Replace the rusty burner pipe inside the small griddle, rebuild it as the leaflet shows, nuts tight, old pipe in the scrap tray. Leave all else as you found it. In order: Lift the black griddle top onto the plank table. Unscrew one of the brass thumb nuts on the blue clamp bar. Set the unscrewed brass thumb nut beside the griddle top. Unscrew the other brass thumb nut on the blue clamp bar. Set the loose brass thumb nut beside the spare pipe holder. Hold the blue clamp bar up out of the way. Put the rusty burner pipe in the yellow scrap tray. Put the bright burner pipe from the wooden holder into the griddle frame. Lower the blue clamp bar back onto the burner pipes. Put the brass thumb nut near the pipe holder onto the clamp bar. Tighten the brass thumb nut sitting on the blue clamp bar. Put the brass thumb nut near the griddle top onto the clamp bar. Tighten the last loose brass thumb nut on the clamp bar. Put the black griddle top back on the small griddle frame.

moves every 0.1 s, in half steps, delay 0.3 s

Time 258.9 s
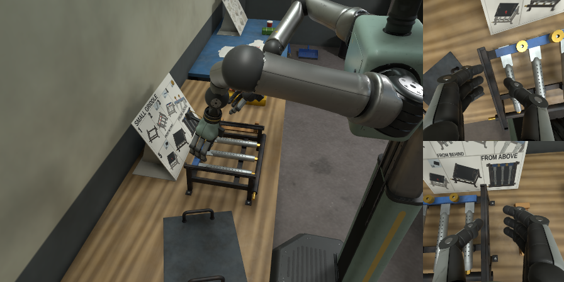C538 R525683538440578514523500597037t500472645i523526647m500527647r477526647e599591590 L494683466480598505554507584036t500528645i523474647m500474647r477474647e521573401

B486520500
B494509500
hold
hold
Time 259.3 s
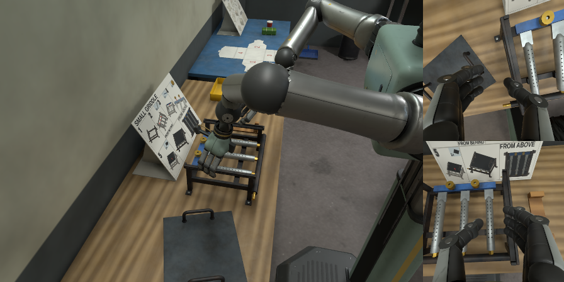C538 R531683522440579515523500597037t500472645i523526647m500527647r477526647e606591574 L500683450480598505554507584036t500528645i523474647m500474647r477474647e527573386

L502498501
hold
hold
hold
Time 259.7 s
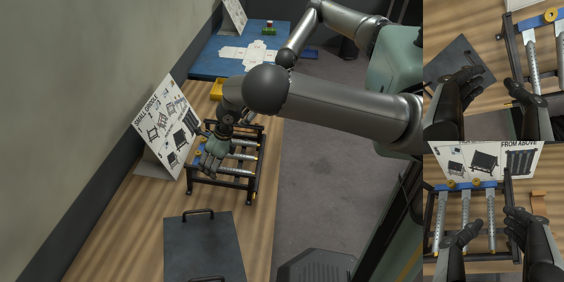C538 R531684524440579514523500597037t500472645i523526647m500527647r477526647e606591573 L500684451481598504554507584036t500528645i523474647m500474647r477474647e527573385

hold
hold
hold
R493498475500498500500t500499500i500502500m500501500r500502500 L498498478501496504500t500501500i500498500m500499500r500498500
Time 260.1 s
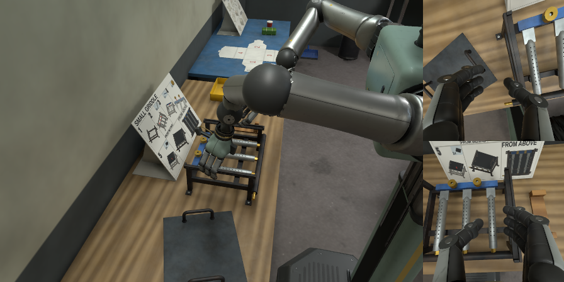C538 R531683523440579514523500597037t500472645i523526647m500527647r477526647e606591574 L501683450480598505554507584036t500528645i523474647m500474647r477474647e527573385

R482496447501496502500t500498500 L492498452502490508500t500502500m500498500
R473496422501492502500 L485498427506484513500
R468498411501492502500m500501500 L481500412506482515500
R467500408501492502500e405498432 L481500406507480517500e504518407
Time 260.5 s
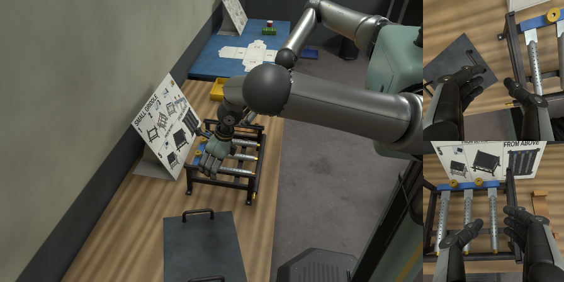C538 R530683520440579513522500597037t500472645i523526647m500527647r477527647e604591573 L500683448478598504552508585037t500528645i523473647m500474647r477473647e527573384

R465498408501490502500 L483500405507478517500e509526408
R464498406501490502500 L488506403505478517500e513526411
R466498406501492502500 L493512406506478519500e519540407
R466498406501492502500 L502522406508478519500
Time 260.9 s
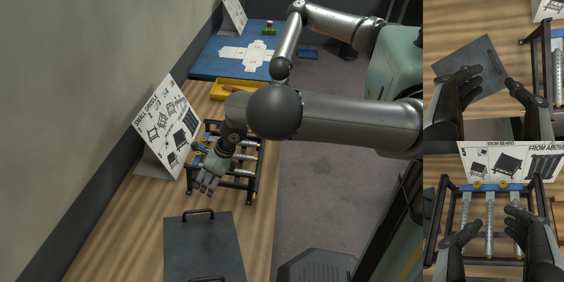C538 R522683501438578510516500599040t500470645i523527647m500528647r477528647e585591561 L495683429467594505539509592040t500530645i523472647m500472647r477472647e527574367

R467498408501490502500 L510530407508478519500e529548414
R465498410501490502500 L518536413505478517500e533556422
R465498410501490502500 L525540416505478517500e541566419
R467498410499492502500 L526542417508478519500e552560420
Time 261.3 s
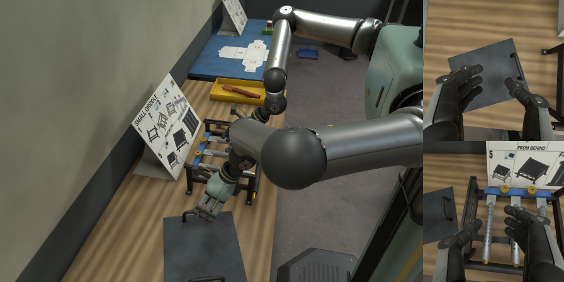C538 R514683481436577506510500600040t500470645i523528647m500528647r477528647e569591544 L493687408454589503522508597040t500530645i523472647m500472647r477472647e532581346

R467500408499492502500 L526544419508478519500e561558422
R467502408499490502500 L525542422505478517500e565556425
R466510412501490502500 L524538426504480515500e570546432
R471534423501490502500 L521532442506486513500e564530442
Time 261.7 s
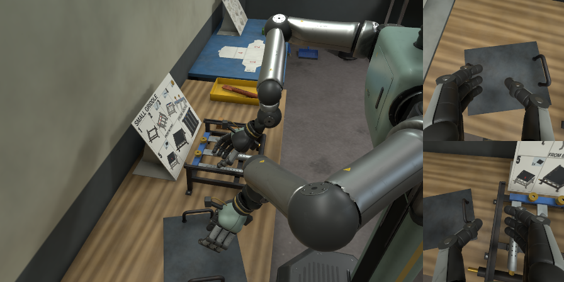C538 R506684460435576502503500600040t500470645i523528647m500528647r477528647e559594528 L497696389442582499504504600040t500530645i523472647m500472647r477472647e541594327

R476552432499488504500 L515520458505490511500e553522462
R482568453499490504500 L508508479502494506500e527512480
R490574474499492502500 L503502497
R494562485498492501500
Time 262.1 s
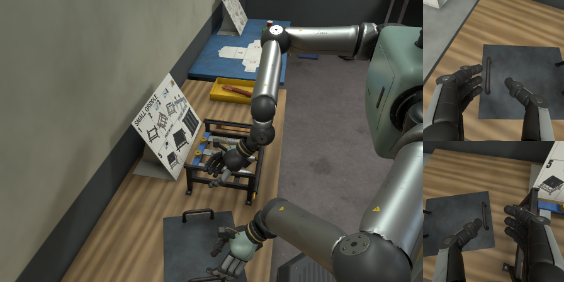C538 R498689441435576497495500600040t500470645i523528647m500528647r477528647e554598512 L502704374435576493490500600040t500530645i523472647m500472647r477472647e555604313

R498544492499494502500 L503498503
R501522498
R504506499
R502498501
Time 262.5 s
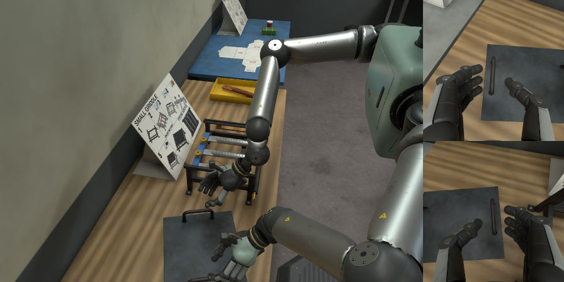C538 R495704435434574493489500599040t500470645i523528647m500528647r477528647e554607503 L502705372434575493489500599040t500530645i523472647m500472647r477472647e559605310

hold
L501498502
hold
R503498503
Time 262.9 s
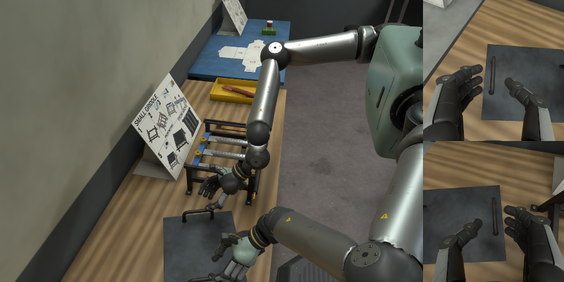C538 R495705434433574493489500599040t500470645i523528647m500528647r477528647e554608503 L502705372434575493489500599040t500530645i523472647m500472647r477472647e559605310

R504498505
hold
hold
hold
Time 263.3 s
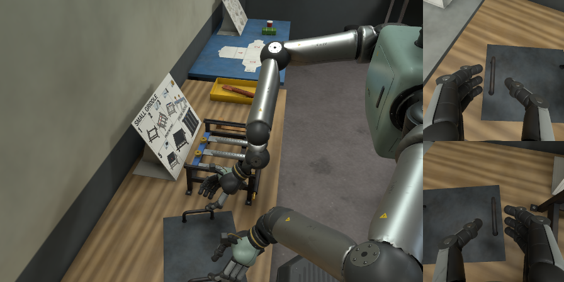C538 R495705435433574493489500599040t500470645i523528647m500528647r477528647e554608503 L502705372434575493489500599040t500530645i523472647m500472647r477472647e559605310

R494510500t500504500i500496500m500496500r500496500 L494510500t500496500i500504500m500504500r500504500
R483522499t500510498i500494499m500495499r500495499 L485524498t500494498i500503499m500503499r500503499
R477532498t500502500i500498500m500499500r500499500 L479532498501498502500t500481494i500509498m500510498r500510498
R474536497499500498500t500504499i500497499m500497499r500498499 L474536497t500498500i500502500m500502500r500501500
R474534497t500499500i500501500m500499500r500499500 L476536497t500491498i500505499m500506499r500505499
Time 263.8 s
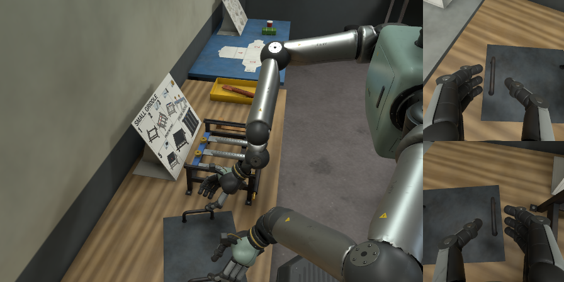C538 R494707435433574493489500599037t500472645i523526647m500526647r477526647e554609502 L501707372434575493489500599037t500528645i523474647m500474647r477474647e558606311

R475534499r500499500 L477534498498500501500t500507503i500498501m500497501r500497501
R479530498 L480530497t500506502
R485524498e506530486 L485524498m500497501r500497501
R491510498e506526492 L492512500
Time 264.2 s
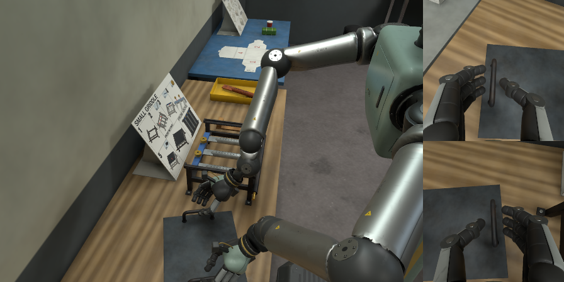C538 R488714434434575493489500599030t500476644i523523646m500524646r477524646e554613499 L495714371433574492488500599024t500520643i523478646m500479646r477478646e555608314

hold
R502496501
hold
hold
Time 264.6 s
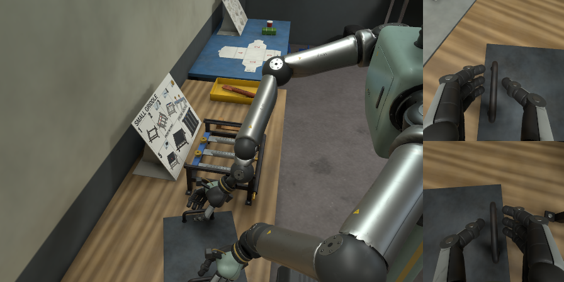C538 R484719433434575493489500599031t500475644i523524646m500524646r477524646e555618496 L491720371433574492488500599031t500525645i523477646m500476647r477476647e552611318

R502498501500502500500
L502498501
R502498501 L503498503
hold
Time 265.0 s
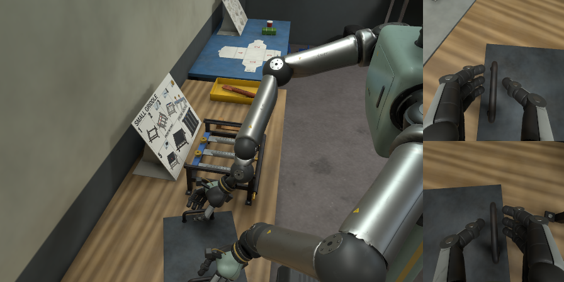C538 R484719433434575493489500599031t500475644i523524646m500524646r477524646e555618496 L492720371433574492488500599031t500525645i523477646m500476647r477476647e552611317

hold
hold
Rt500502500i500497500m500497500r500497500 Lt500496500i500503500m500504500r500503500
Rt500504500i500496500m500496500r500496500 Lt500495500i500505500m500505500r500505500
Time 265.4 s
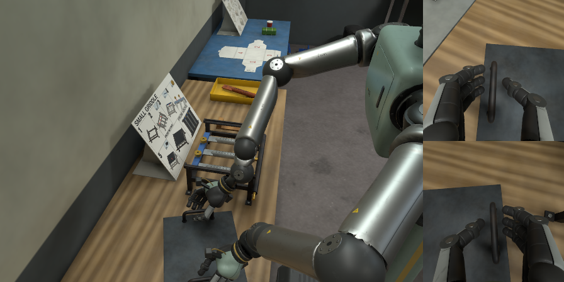C538 R484719433434575493490500599031t500475644i523524646m500524646r477524646e555618496 L492720371433574492488500599031t500525645i523477646m500476647r477476647e552611318

Ri500496500m500496500r500496500 Lt500495500m500505500r500505500
Rt500504500i500496500m500496500r500496500 Lt500495500i500505500m500505500r500505500
Rt500504500i500496500m500496500r500496500 Lt500495500i500505500m500505500r500505500
Ri500496500m500496500r500496500 Lt500495500i500505500m500505500r500505500
Rt500504500i500496500m500496500r500496500 Lt500495500i500505500m500505500r500505500
Ri500496500m500496500r500496500 Lt500495500i500505500m500505500r500505500
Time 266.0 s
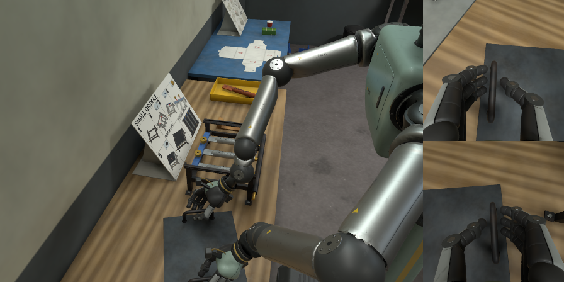C538 R484719433434575493490500599023t500479644i523520646m500519646r477519646e555618496 L492720371433574492488500599021t500520645i523482646m500482647r477481647e551611318

Rt500504500i500496500m500496500r500496500 Lt500495500i500505500m500505500r500505500
Ri500496500m500496500r500496500 Lt500495500i500505500m500506500r500505500
Rt500504500i500496500m500496500r500496500 Lt500495500i500501500m500501500r500505500
Ri500495500m500496500r500496500 Lt500500499r500505500
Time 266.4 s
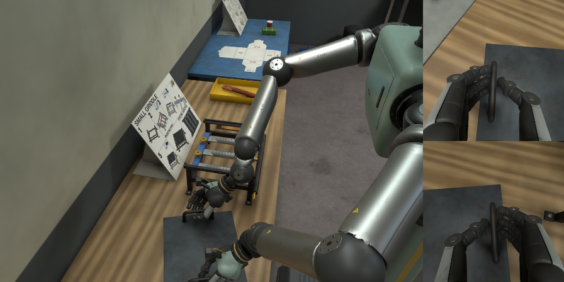C538 R484719433434575493490500599014t500483644i523515646m500515646r477515646e555618496 L492720371433574492488500599009t500515645i523487647m500488647r477487647e551611318

Rt500504500i500495500m500501500r500496500 Lt500492496i500505498m500506497r500504498
Ri500499500m500501500r500496500 Lt500476487i500515494m500516493r500511494
Rt500499500i500501500r500496500 Lt500464475i500522489m500524489r500517490
Rt500506498i500495498m500496499r500497499 Lt500462471i500524487m500525487r500517490
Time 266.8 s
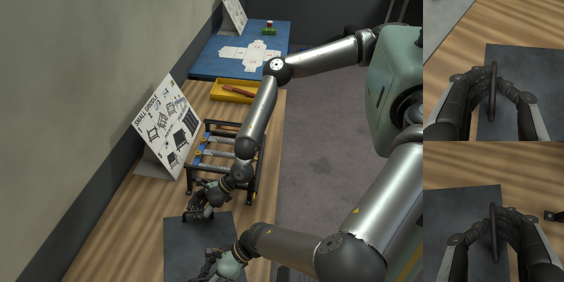C538 R484719434434575493490500599007t500486644i523510647m500511647r477510646e555618496 L492720371433574492488500599005t500512645i523489647m500489647r477494647e551611318

Rt500522488i500485494m500487495r500490495 Li500525487r500511494
Rt500535476i500478489m500479490r500483490 L504494499500500500500t500464472i500526487m500524487r500504498
R502486501t500537472i500476487m500478488r500483489 L504480499r500500501
R503464503t500536473i500475487m500478488r500489493 L504460501m500522488
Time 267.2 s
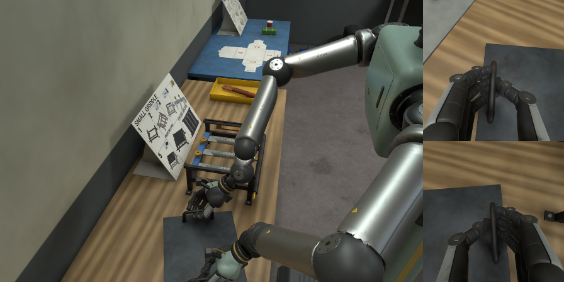C538 R484719433434575493490500599007t500487645i523510647m500512647r477506646e555618496 L492720371433574491488500599000t500508644i523490646m500492647r477509638e551611318

R504434505r500496499 L500430500
R506408507501504502500m500477488r500500502 L500400500500506500500t500465473r500501499
R512384507501506502500i500474487 L498386501500510500500
R512376505500506500500 L496382499500510500500
